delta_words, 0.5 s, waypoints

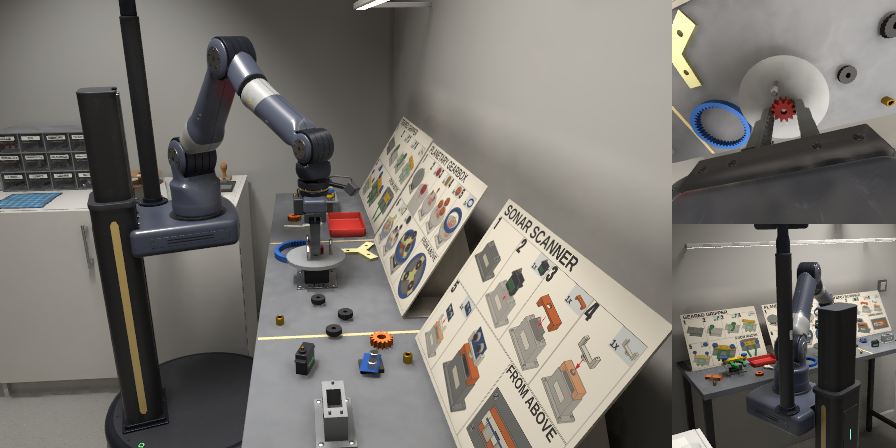R -51 443 1111, -1 100 1, 6 1 -100, 33. Base. Camera 529, 0 33 94, 100 1 0

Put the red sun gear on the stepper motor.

R down 7 near 1 tipaway 0 close 8
